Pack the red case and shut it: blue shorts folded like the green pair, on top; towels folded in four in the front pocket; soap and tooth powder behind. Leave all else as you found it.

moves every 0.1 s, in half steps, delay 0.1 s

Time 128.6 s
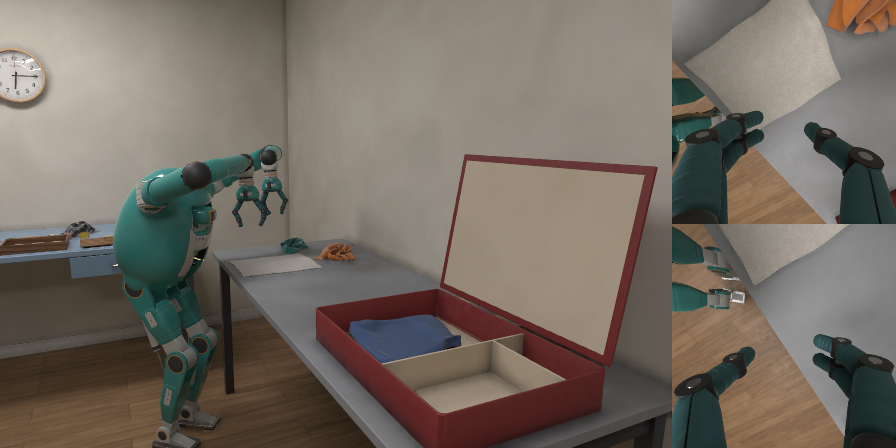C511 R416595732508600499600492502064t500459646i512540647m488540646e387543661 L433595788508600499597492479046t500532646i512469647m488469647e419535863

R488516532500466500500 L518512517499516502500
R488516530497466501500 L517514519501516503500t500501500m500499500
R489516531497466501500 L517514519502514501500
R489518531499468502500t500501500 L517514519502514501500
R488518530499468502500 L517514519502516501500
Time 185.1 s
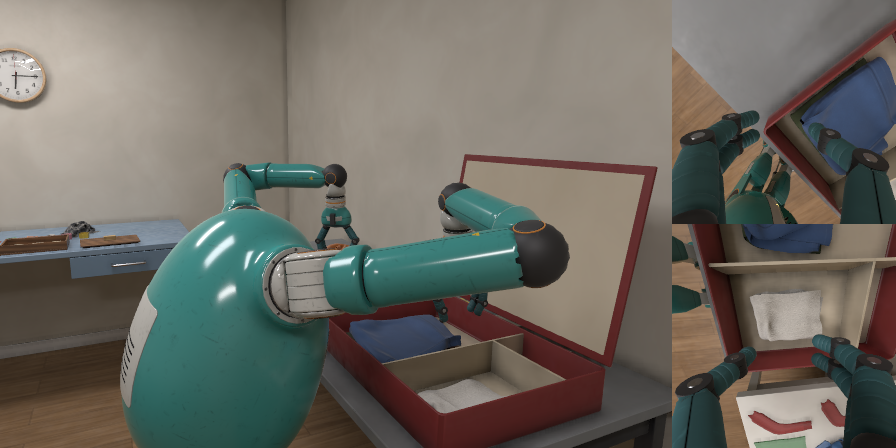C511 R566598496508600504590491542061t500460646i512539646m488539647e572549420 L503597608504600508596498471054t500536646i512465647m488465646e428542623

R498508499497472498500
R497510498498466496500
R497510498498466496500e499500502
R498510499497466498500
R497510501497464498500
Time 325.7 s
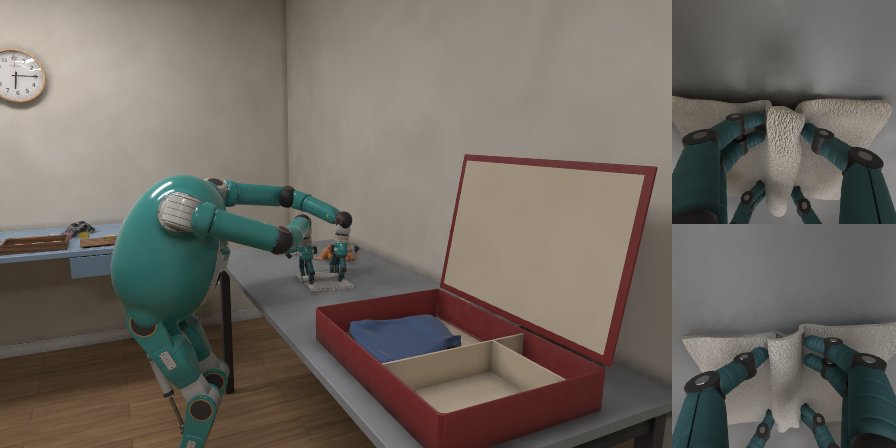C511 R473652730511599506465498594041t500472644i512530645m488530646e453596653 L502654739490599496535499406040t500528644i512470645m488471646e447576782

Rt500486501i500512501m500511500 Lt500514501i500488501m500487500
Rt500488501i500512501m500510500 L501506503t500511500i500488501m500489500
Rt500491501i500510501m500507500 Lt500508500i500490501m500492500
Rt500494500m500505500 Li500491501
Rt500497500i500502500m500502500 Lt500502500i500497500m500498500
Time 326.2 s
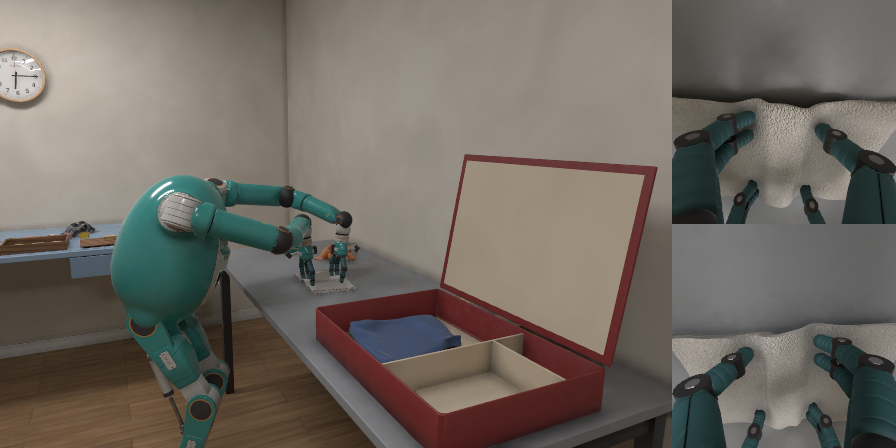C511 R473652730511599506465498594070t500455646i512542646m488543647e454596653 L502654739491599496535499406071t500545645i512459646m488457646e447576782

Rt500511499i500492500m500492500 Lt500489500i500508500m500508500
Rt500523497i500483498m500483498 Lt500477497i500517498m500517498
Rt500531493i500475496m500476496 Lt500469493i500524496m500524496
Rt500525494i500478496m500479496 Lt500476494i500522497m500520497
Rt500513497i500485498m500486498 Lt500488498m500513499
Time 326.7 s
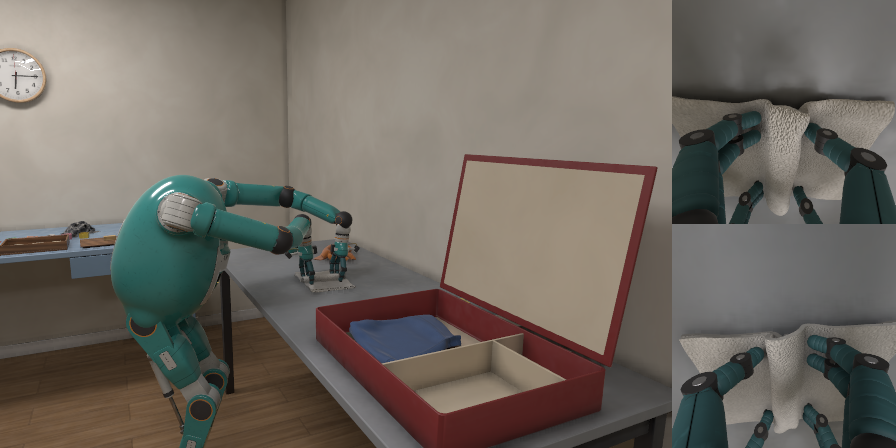C511 R473652730511599506465499594029t500479641i512525644m488525644e453596653 L502654739490599496535499406029t500521641i512476644m488474644e447576782

Rt500503501i500493500m500494500 Lt500498501i500507500m500506500
Rt500496503i500500502m500501502 Lt500505503i500499502m500499502
Rt500487504i500511503m500511503 Lt500514504i500490503m500489503
Rt500481503i500517503m500516502 Lt500519504i500484503m500484503
Rt500482503i500518503m500515502 Lt500517502i500483502m500485501
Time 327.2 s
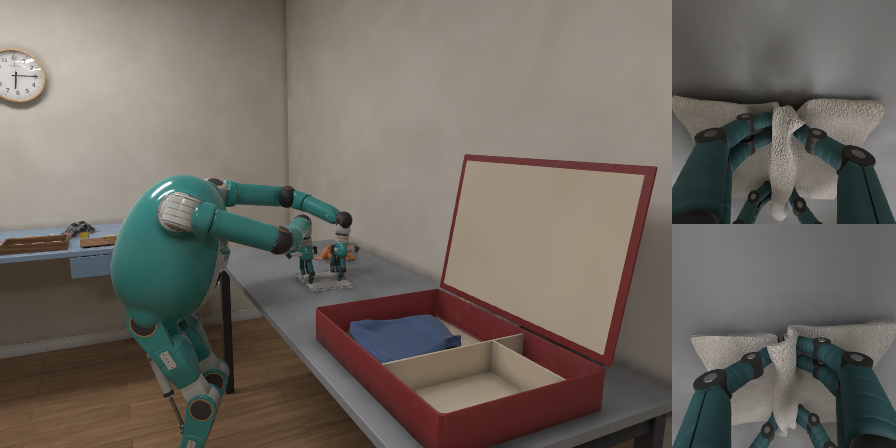C511 R473652730511599505465499594028t500477644i512521645m488524645e453596653 L502654739490599495535499406030t500524644i512478645m488476646e447576782

Rt500485501i500515502m500513501 Lt500513501i500484501m500487500
Rt500490501i500512502m500509501 Lt500509500i500487501m500490500
Rt500493500i500510501m500506500 Li500490501
Rt500501500i500502501m500499500 Lt500499500i500498501m500500501
Rt500510499i500492499m500492499 Lt500489499i500508500m500508500
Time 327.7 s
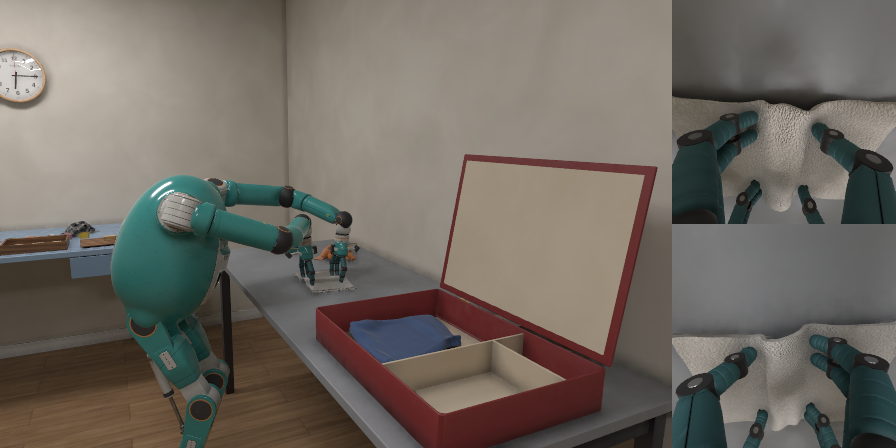C511 R473652730511599506465499594061t500460645i512537646m488539647e454596653 L502654739491599496535499406061t500540645i512463646m488461646e447576782

Rt500522496i500483497m500483497 Lt500477496i500517498m500517498
Rt500530492i500476495m500477495 Lt500470491i500524495m500524494
Rt500524492i500479495m500480495 Lt500477492i500521495m500521495
Rt500511497i500487498m500488498 Lt500489498i500513498m500512498
Rt500500502i500495501m500496501 Lt500500503i500505501m500503501
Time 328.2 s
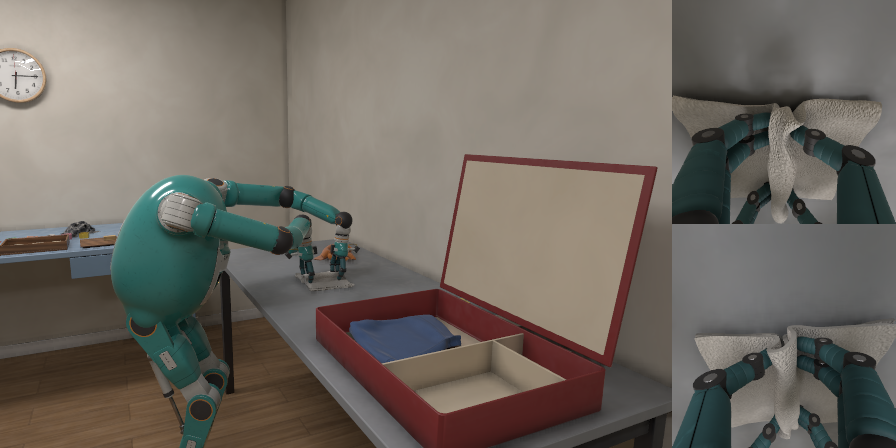C511 R473652730511599505465499594011t500488639i512516642m488517643e453596653 L502655739490599496535499406012t500513639i512483643m488484643e447576782

Rt500498503i500498502m500498502 Lt500502503i500503502m500501502
Rt500495503i500502502m500502502 Lt500505502i500499501m500497501
Rt500489503i500509502m500508501 Lt500510503i500493502m500492502
Rt500486503i500514502m500512501 Lt500514503i500488502m500488502
Rt500487502i500514502m500512501 Lt500512503i500488502m500488502
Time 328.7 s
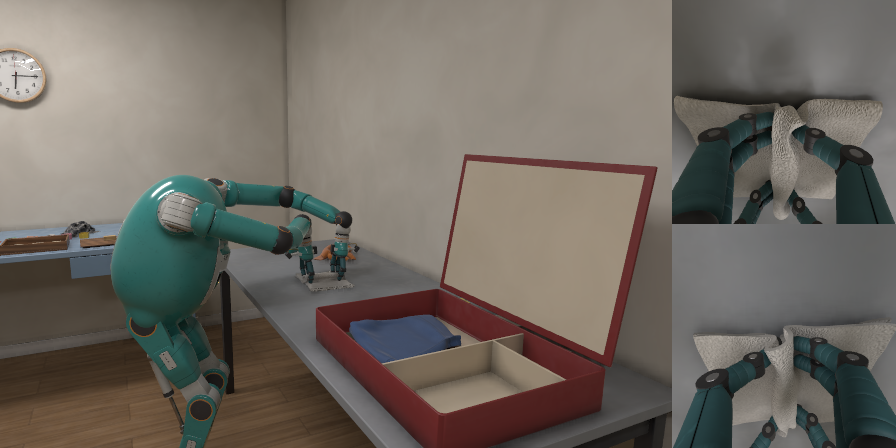C511 R473652730511599505465499594022t500480643i512518645m488520645e453596653 L502654739491599495535499406023t500521644i512481645m488480645e447576782

Rt500489502i500513502m500510501 Lt500510501i500488501m500490501
Rt500492502i500511502m500507501 Lt500507501i500490502m500492501
Rt500494501i500509502m500505501 Li500491501
Rt500500501i500503502m500499501 Lt500499500i500498501m500500501
Rt500510498i500494500m500493499 Lt500490498i500506500m500507499
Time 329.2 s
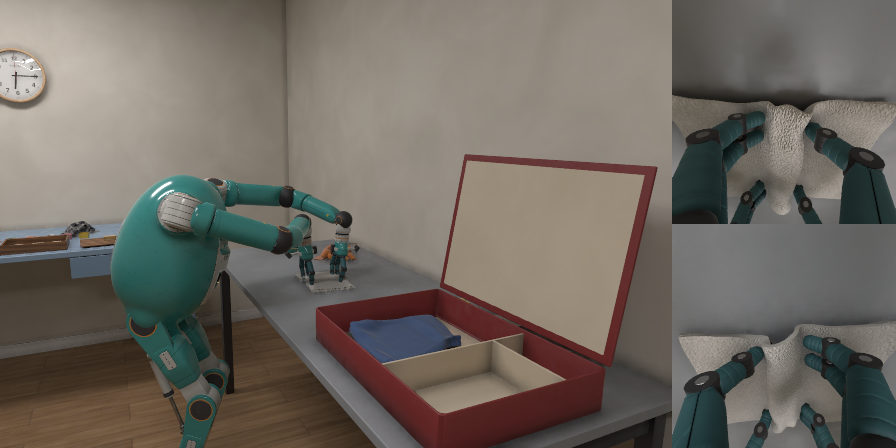C511 R473652730511599505465499594045t500468646i512529646m488531647e453596653 L502654739491599495535499406046t500533646i512470646m488469647e447576782

Rt500521494i500485497m500484496 Lt500479494i500515497m500516496
Rt500528489i500478493m500478493 Lt500472489i500522494m500522493
Rt500520492i500482495m500483495 Lt500479492i500518495m500518495
Rt500507499i500492499m500492499 Lt500492498i500510498m500509498
Rt500502501i500496501m500496501 Lt500496501i500506500m500504500
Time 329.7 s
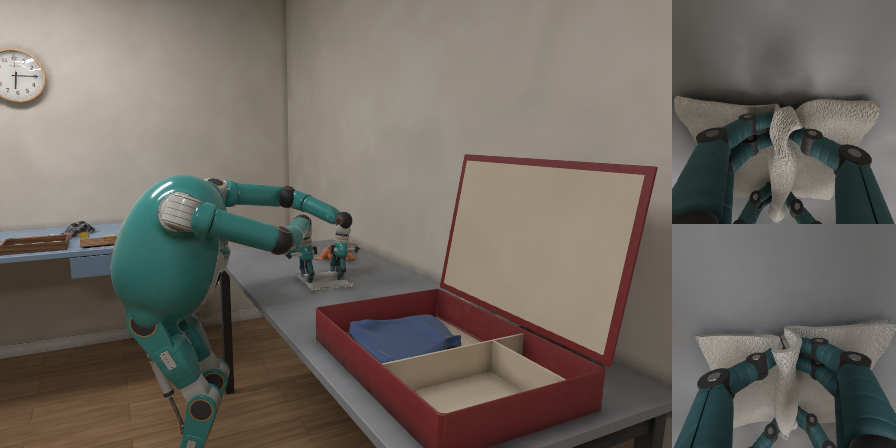C511 R473652730511599505465499594009t500489640i512515643m488516643e453596653 L502654739490599496535499406010t500512640i512484643m488486643e447576782

Rt500499502i500499501m500498501 Lt500500502i500503501m500501501
Rt500493503i500504502m500503502 Lt500506503i500498502m500496502
Rt500490504i500508503m500506502 Lt500510503i500494502m500493502
Rt500490503i500508502m500507501 Lt500510503i500493502m500492502
Rt500491502i500509502m500506501 Lt500508502i500493502m500493502
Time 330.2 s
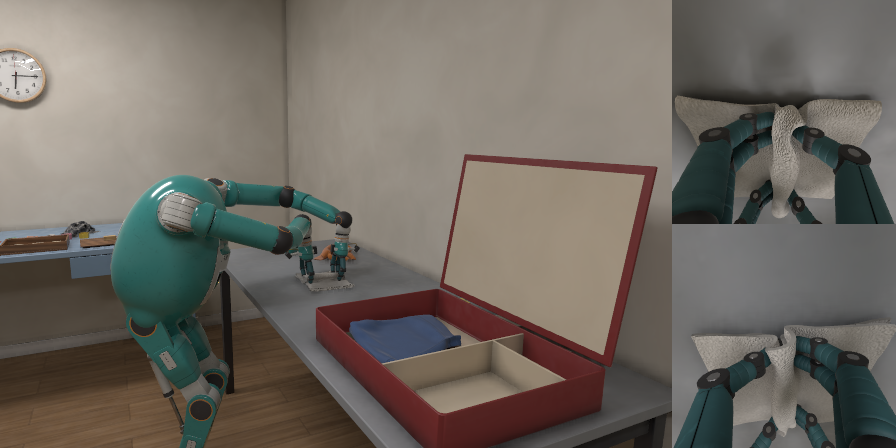C511 R473652730511599505465499594020t500481644i512517645m488519646e453596653 L502654739491599495535499406021t500520644i512482645m488481646e447576782

Ri500508502m500505501 Lt500506501i500493501m500494501
Rt500494501i500508502m500504501 Lt500504501i500493502
Rt500497501i500505502m500502501 Lt500501500i500497501m500498500
Rt500508498i500496499m500494498 Lt500491498i500505500m500506499
Rt500519494i500487497m500485496 Lt500481493i500513496m500514496
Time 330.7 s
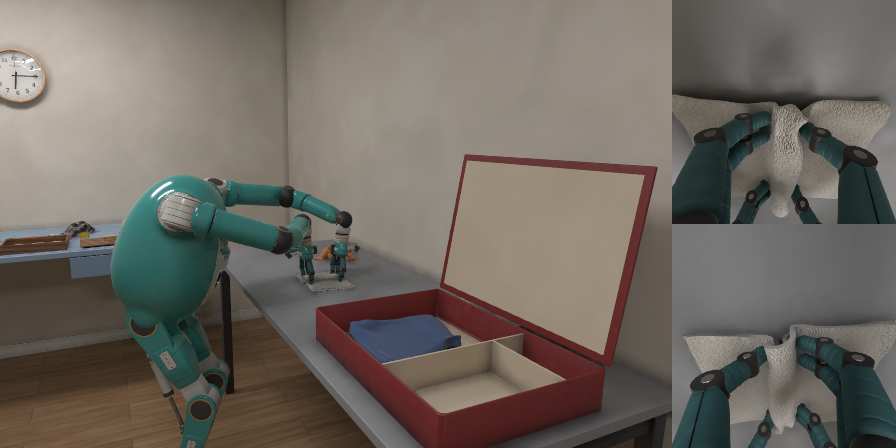C511 R473652730511599505465499594028t500476645i512521646m488523646e453596653 L502654739491599495535499406029t500524645i512479646m488478646e447576782

Rt500527488i500480493m500479492 Lt500474489i500520493m500521493
Rt500521490i500483494m500482493 Lt500478490i500518493m500518493
Rt500514494i500487496m500487495 Lt500486494i500514496m500512496
Rt500514494m500487495 Lt500485494i500514496m500512496
Rt500516493i500486495m500485495 Lt500484493i500515495m500513495
Rt500517492i500485494m500484494 Lt500482492i500516494m500514495
Rt500518491i500484494 Lt500481491i500518494m500516494
Rm500483493 Lt500481490i500518493
Lt500480490m500516493
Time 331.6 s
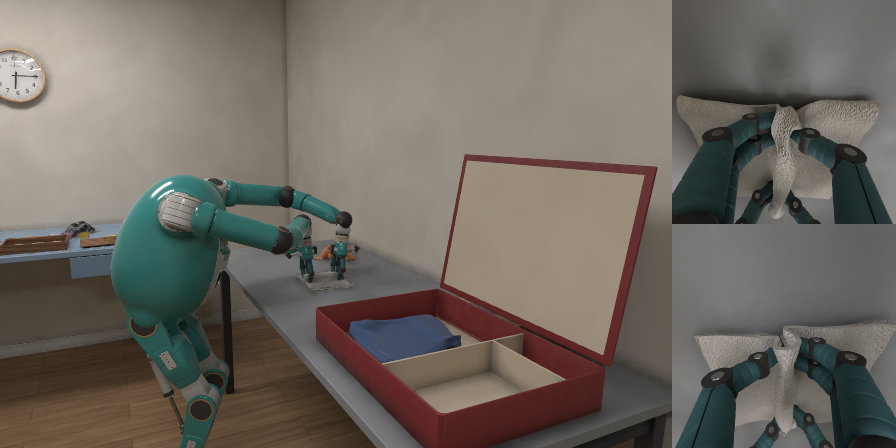C511 R473652730511599506465499594007t500489642i512513645m488513645e453596653 L502654739490599495535499406008t500512643i512487645m488488645e447576782

Ri500484494 Li500518493m500516493
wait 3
Ri500484494 Lm500517493
hold
Rt500519491
Li500519492
hold
Ri500483493m500482493
Rt500519490
hold
hold
R500490500m500482492 L500490500
R500476500 L500476500
R500468500 L500466500t500479489
R500466500t500520490 L498466499
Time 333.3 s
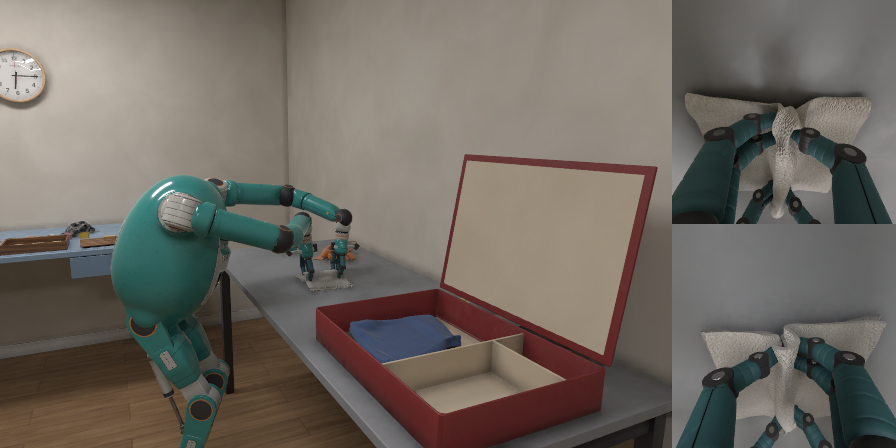C511 R473648730511599505465499594007t500489642i512513645m488513645e454594653 L502650739490599495535499406007t500512643i512487645m488489645e447574783

R500468500 L498470499
R500468500 L500468500
R501462498i500482493 L501462498
R502454497 L503452495
R503450495 L503448495
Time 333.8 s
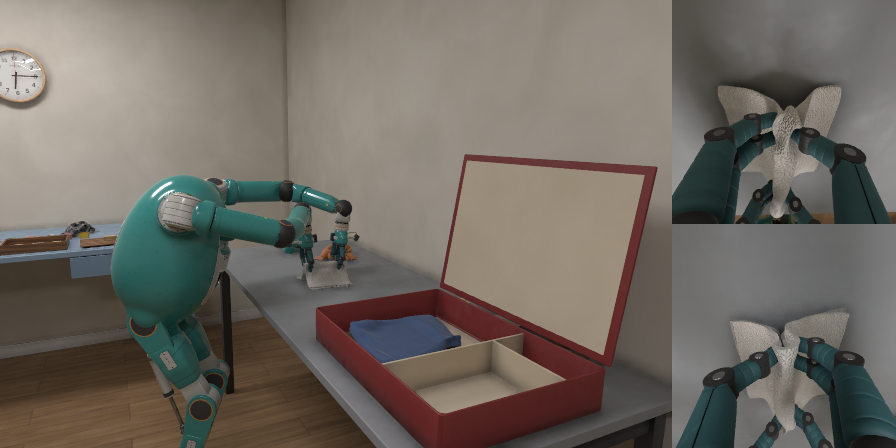C511 R473637730511599505465499594007t500489643i512513645m488513645e456589653 L502639739491599495535499406007t500512643i512487645m488489645e447569784

R501448494 L501450494
R501450494 L501450494
R503450495m500481492e510466499 L503448495
R503448495 L503448495
R504450493i500482492 L502452497500498500500
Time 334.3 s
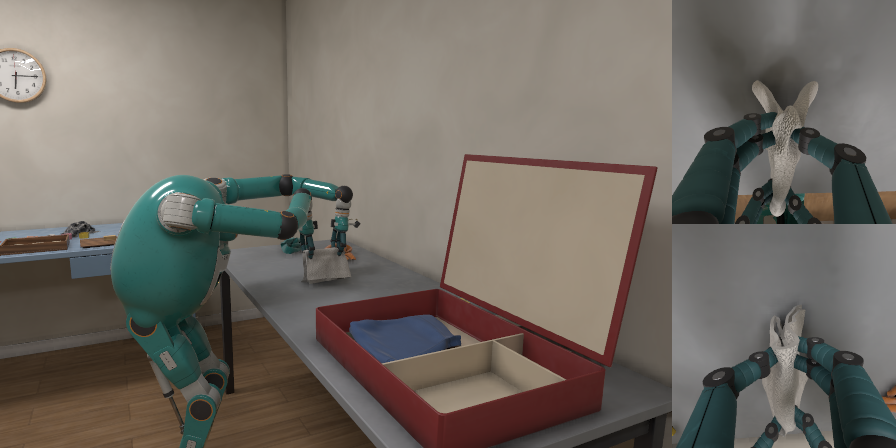C511 R474623728511599505465499594007t500489643i512513645m488513646e458581652 L502625737491599495535499406007t500512643i512487645m488489645e447562783

R505458482497488498500t500521489 L501458494497488498500
R509468468494476499500e514470476 L501468491494476499500
R513472461492470498500e517462466 L499472490494470499500
R515472462493470496500e515464465 L499472490495470497500e491482511
R515472462493470496500e513464466 L497472489493470496500e489480512
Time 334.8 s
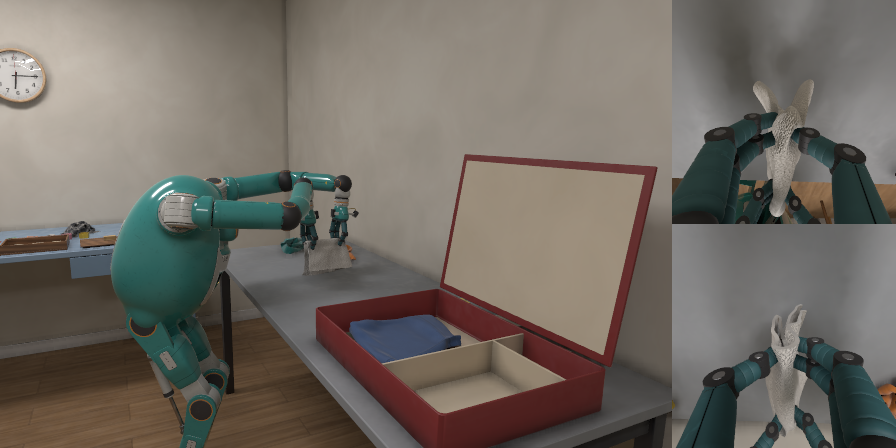C511 R477614720513599503447504585007t500489643i512513645m488513646e462573645 L503616735494599490553494415006t500512643i512488645m488489645e445558785

R515472462492470498500e509460464 L497472489493470496500
R514472464495470497500e508464466 L497472489493470496500
R515474465495470497500 L495474488495470497500t500479489
R516472463493470496500 L494474487496470495500
R518472464494470494500 L494474487494470494500i500518492m500516492
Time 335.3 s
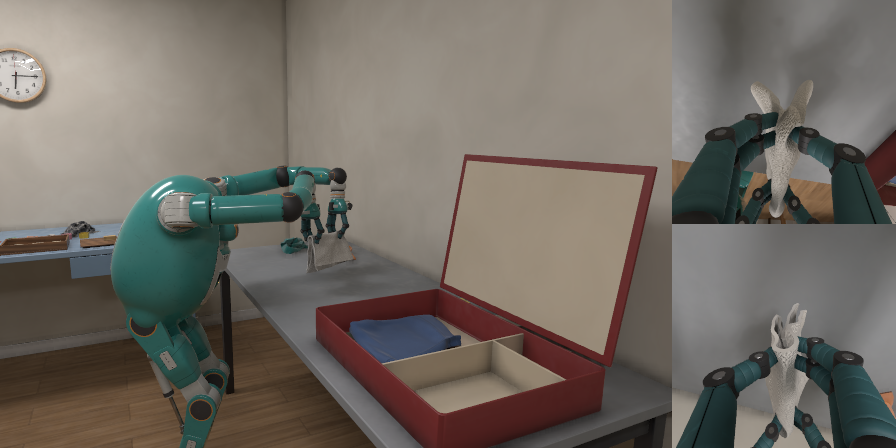C511 R481606710516599501426511567007t500489643i512513645m488513646e464564636 L502608732502599484574487434005t500511643i512488645m488490645e442554788

R517480466494470494500 L494480487495470493500
R518488464493470492500 L495486485495470493500
R520492465493470492500 L494490483495470493500
R520492465495468493500 L494492483493470492500
R520492465495468493500 L492492482494470490500
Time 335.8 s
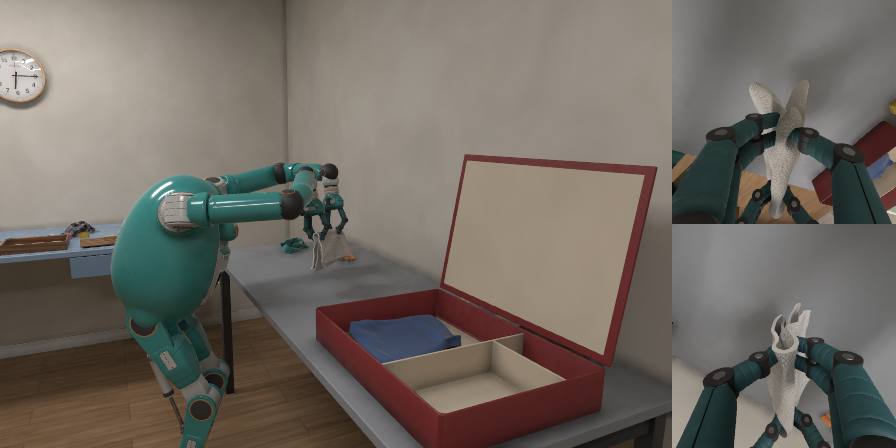C511 R486602701522597502412520542007t500489643i512513645m488513646e465562627 L500604727515597480588478458005t500511643i512489645m488490645e439551792

R521492468496470491500 L492492482496470491500
R521492468496470491500 L492492482498470492500
R521490468496470491500 L493492480498468492500m500516493
R522490469497470489500 L491490479497468489500
R522492469497470489500 L490492478499470490500
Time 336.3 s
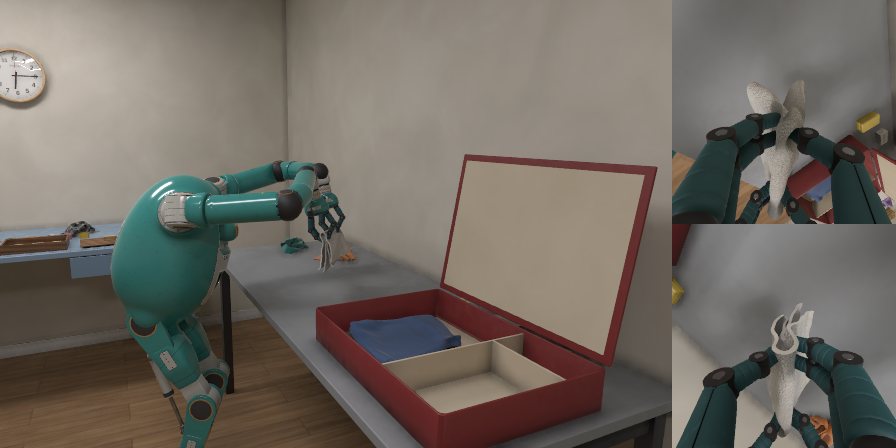C511 R492600692530595506406529516007t500489643i512513645m488512646e464561616 L498602721529594483594469485004t500511643i512490645m488490645e438549792

R521492471499470490500 L491492476499470490500
R521492471499470490500 L493492475499468490500
R523490472499468490500 L492492474501468491500
R523490472501470491500 L490492473501470489500
R523492472501470489500 L491490472501470489500
